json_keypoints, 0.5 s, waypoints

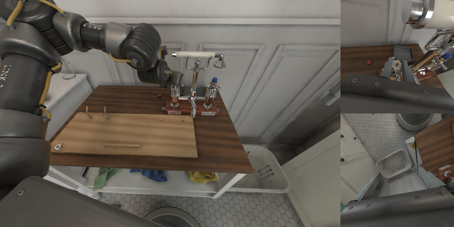R 474 -360 271, 0 0 -100, 0 100 0, 110. L 622 138 185, 83 -13 -54, -15 -99 1, 25. Base. Head 16 44. Camera 130 22 458, 69 20 -70, 28 -96 0
{"right": {"points": [474.1, -359.9, 391.1, 474.3, -424.6, 271.0, 474.4, -294.6, 271.3]}, "left": {"points": [522.4, 154.6, 249.7, 619.0, 116.3, 185.6, 625.9, 160.7, 185.1]}, "base": [0.0, 0.0, 0.000], "head": [0.279, 0.771]}

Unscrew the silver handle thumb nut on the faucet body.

{"right": {"points": [472.4, -360.4, 391.7, 472.7, -425.1, 271.5, 472.8, -295.1, 271.8]}, "left": {"points": [518.8, 143.8, 250.4, 618.7, 108.8, 186.9, 622.0, 166.6, 186.7]}, "base": [-0.2, 0.0, 0.001]}
